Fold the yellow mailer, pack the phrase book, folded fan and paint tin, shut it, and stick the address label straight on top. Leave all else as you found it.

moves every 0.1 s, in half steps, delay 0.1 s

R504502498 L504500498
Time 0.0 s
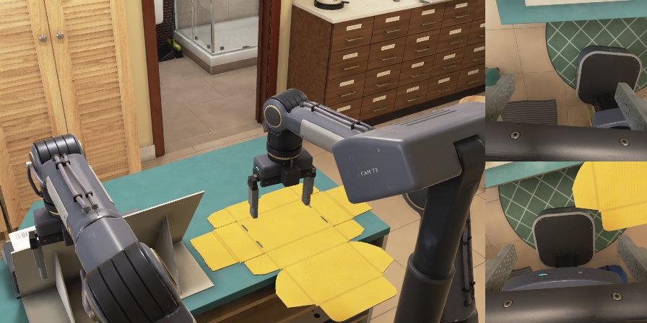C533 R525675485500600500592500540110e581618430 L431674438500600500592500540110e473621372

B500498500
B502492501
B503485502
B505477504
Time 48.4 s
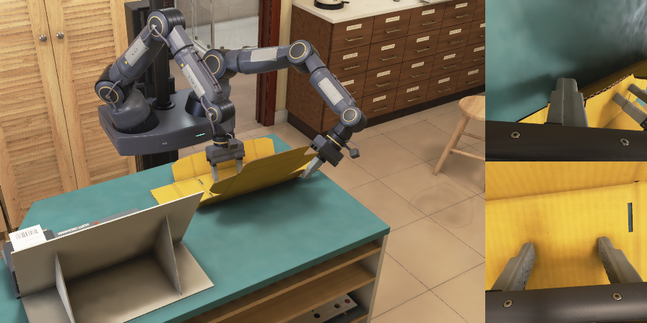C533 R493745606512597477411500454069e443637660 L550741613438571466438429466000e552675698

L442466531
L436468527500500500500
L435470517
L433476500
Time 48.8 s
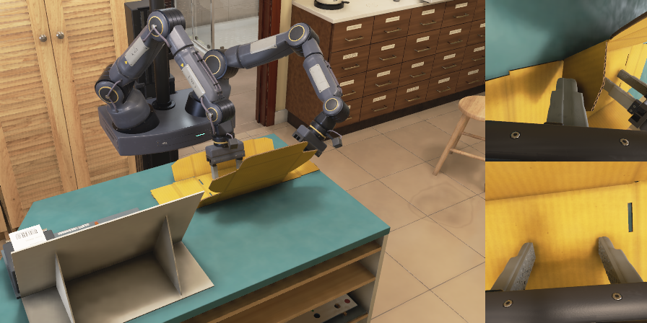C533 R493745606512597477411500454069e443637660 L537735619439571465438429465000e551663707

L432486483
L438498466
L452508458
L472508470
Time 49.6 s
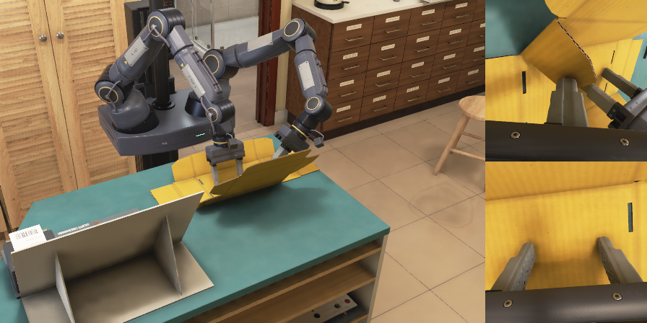C533 R493745606512597477411500454069e443637660 L528732618438571465439429465000e549658707

L564498584
L539508592
L513514603
L502516608
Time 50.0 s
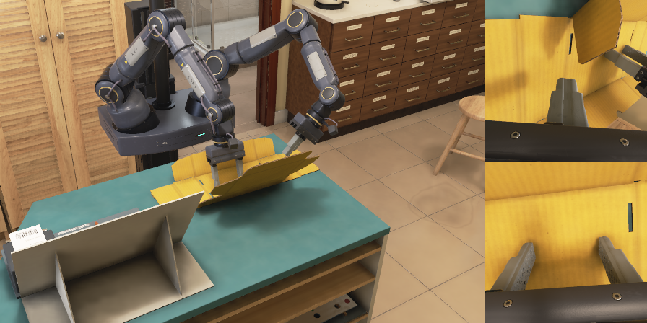C533 R493745606512597477411500454069e443637660 L538733635438571465439429465000e550655718

L496520608
L479528600e491482565
L459534583e491488551
L439526535
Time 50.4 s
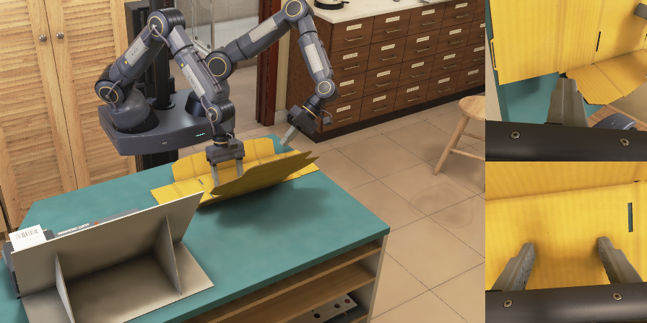C533 R493745606512596477411500454069e443637660 L535739658439571465439429465000e549650734

L431510486
L455490454
L485476439
L493470433
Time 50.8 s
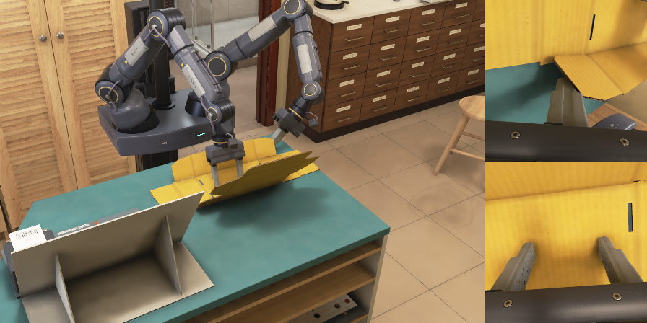C533 R493745606512596477411500454069e443637660 L526739653439571465438429465000e547648732

L487472429
L476478434
L465482439
L450490454
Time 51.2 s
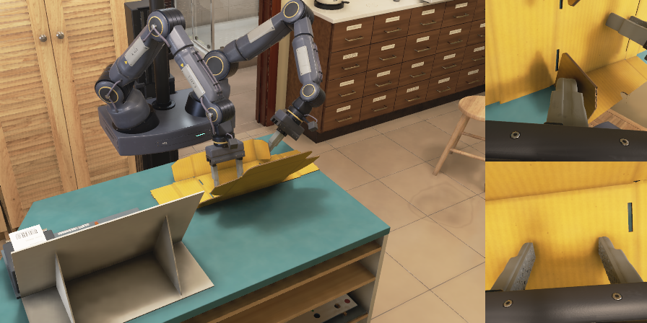C533 R493745606512597477411500454069e443637660 L522734640438571466438429465000e547649725

L438498466
L431508486
L438512498
L496500502
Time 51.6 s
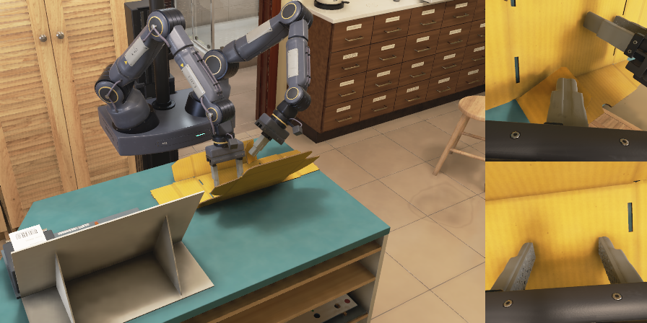C533 R493745606512597477411500454069e443637660 L508735634438571466438429465000e546648718

L558486504
L591486520
L596492533502502495517
L592500533510504478500
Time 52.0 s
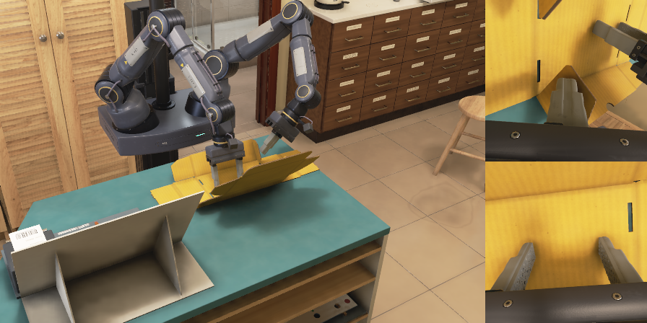C533 R493745606512597477411500454069e443637660 L524733638439572466437430465000e547649722

L578506526520506461533
L569508519523506451500
L565506514524508449540e469472472
L562506513526508448540
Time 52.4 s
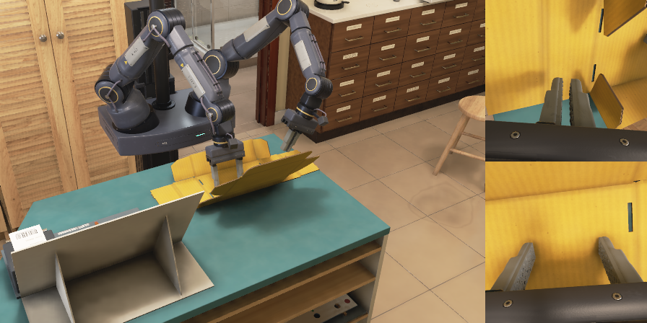C533 R493745606512597477411500454069e443637660 L539735642461590479420456460015e542643720

L562510513525506450533
L551526513517506464500
L540540513511504476500
L521530508
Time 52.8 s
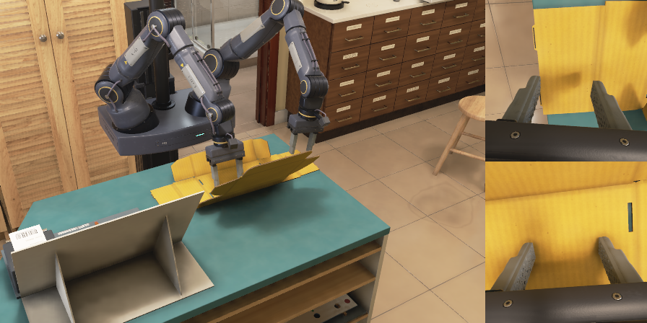C533 R493745606512597477411500454069e443637660 L552740645490599495409489460055e537641713

L505508502
hold
hold
L497510497498500501500
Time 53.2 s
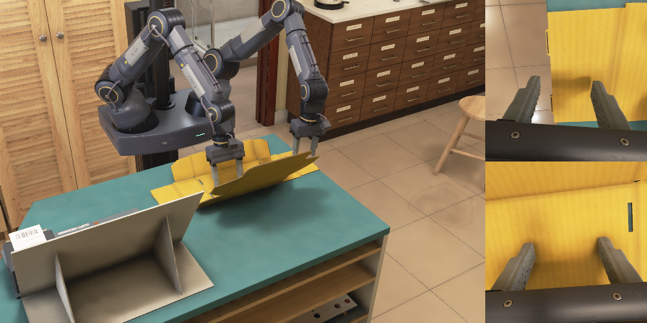C533 R493745606512596477411500454069e443637660 L554742646493600496409492460055e537642711

L495522493497500503500
L493520494498500505500
L490512496497500503500
L487506495
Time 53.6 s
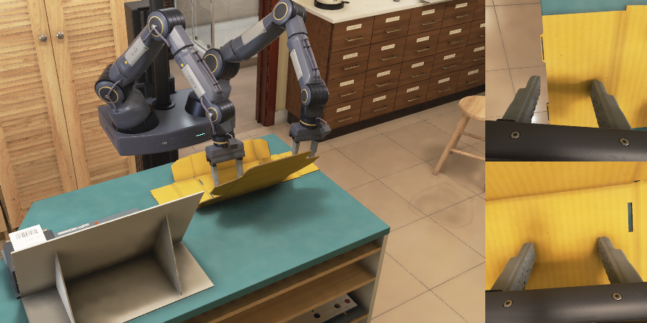C533 R493745606512597477411500454069e443637660 L553746645490599494409489460055e539644710

L486500493
L489496494
L487494495
L487492495494500496500
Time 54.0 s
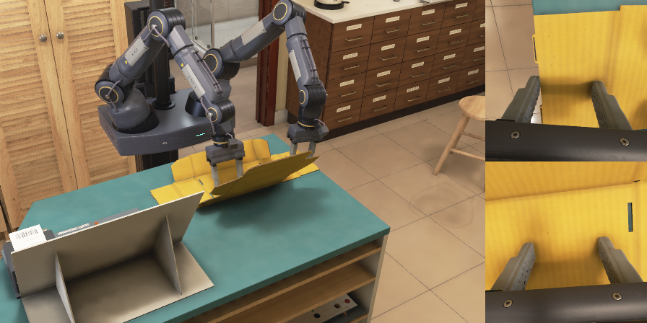C533 R493745606512597477411500454069e443637660 L551746644491599494409489460056e538643709

L486488493487500490500
L486488493481496486500
L485488491477490486500
L485488489474482489500
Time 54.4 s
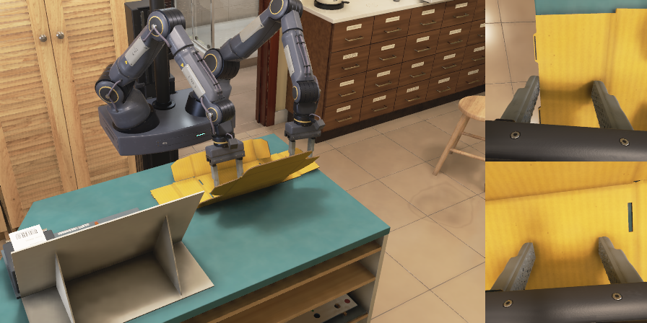C533 R493745606512597477411500454069e443637660 L551744643501599484410493458057e535639712

L486488488476474495500
L487484490484476503500
L488478492494486511500
L483470492502498521500
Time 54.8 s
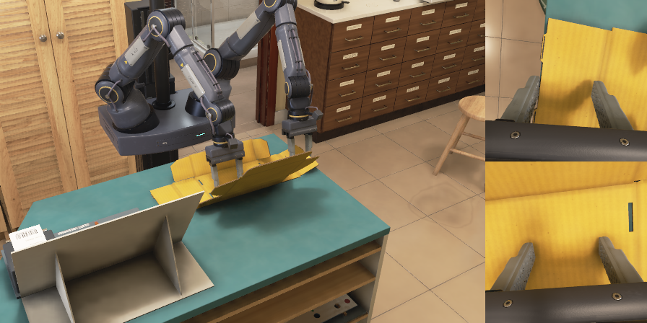C533 R493745606512596477412500453070e443637660 L551741642508595471418490444056e531634716

L482468493508508529500
L476470490506516534500
L471468488503518538494
L462448481503516538500
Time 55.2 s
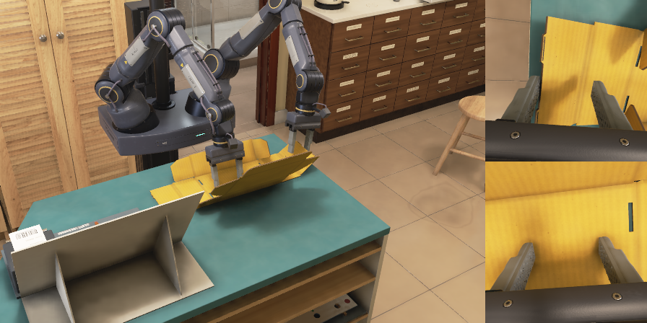C533 R493745606512596477412500453070e443637660 L547734641482596477418473450055e537638718

L455430476503514533490
L447424472498510527500
L442432470493504520494
L436444466492500517500
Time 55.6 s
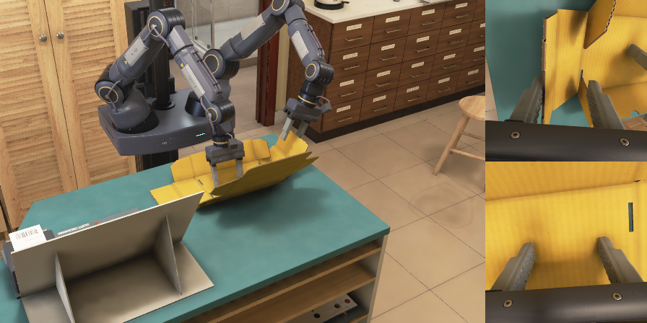C533 R493745606512596477412500453070e443637660 L537719635462590478422456456040e537639718

L430456462491500515500e498500496
L424472458491500515500
L420486456493500514500
L424498458495500509500
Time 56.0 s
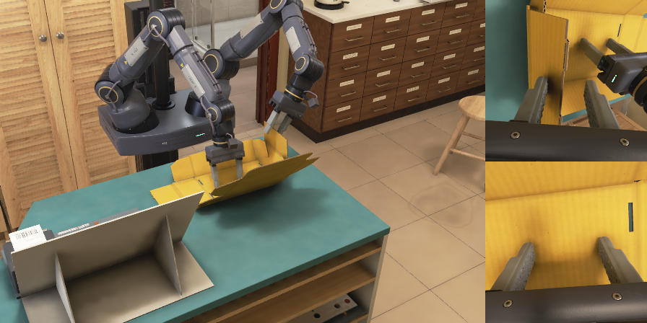C533 R493745606512596477412500453070e443637660 L523712627453584474426446459040e536639717

L435508465496500506500
L456508477
L483504490500500500505
L528490495502500495500
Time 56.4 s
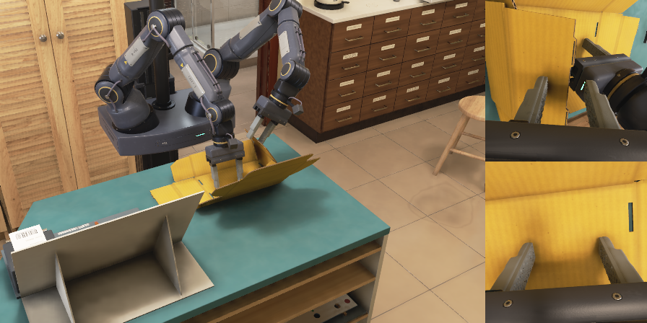C533 R493745606512596477412500453070e443637660 L512714621451582472428443460040e535640711

L566474498506500489515
L567450511512500477500
L550436520517500469500
L524454516512500477500
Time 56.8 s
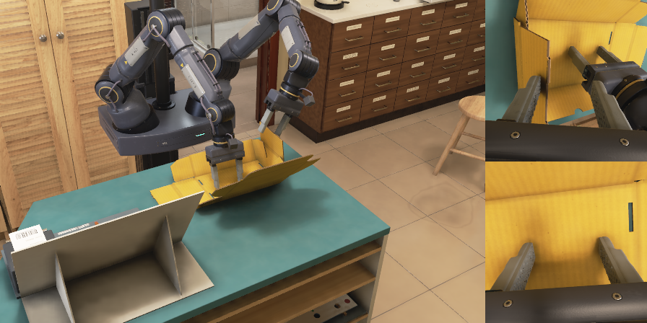C533 R493745606512597477412500453070e443637660 L524706622461589478422455456055e534638710

hold
hold
hold
L498498501
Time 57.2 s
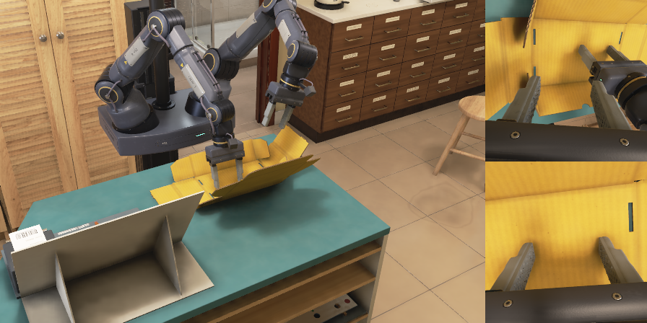C533 R493745606512596477412500453070e443637660 L526702623467593481419462455055e530636710

hold
hold
hold
R486488497500500500493e493492505 L496502500500498485504
R473458492500498500480 L492506501498496470511
